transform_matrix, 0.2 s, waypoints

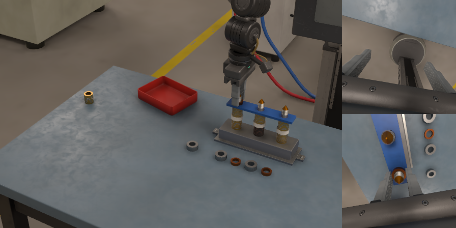R 543 -199 990, 0 0 -100, 100 -4 0, 28. L 346 215 1117, 0 0 -100, 0 -100 0, 110. Base. Camera 1846 272 1851, -74 -39 -55, -46 89 -1
right matrix: 0.040 0.999 0.003 0.543 0.999 -0.040 0.000 -0.199 0.000 0.003 -1.000 0.990; gripper: 0.028
left matrix: 1.000 0.001 -0.001 0.346 0.001 -1.000 0.001 0.215 -0.001 -0.001 -1.000 1.117; gripper: 0.110
base: 0.000 0.000 0.000

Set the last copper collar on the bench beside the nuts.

right matrix: 0.040 0.999 0.004 0.543 0.999 -0.040 0.001 -0.199 0.001 0.004 -1.000 0.993; gripper: 0.020
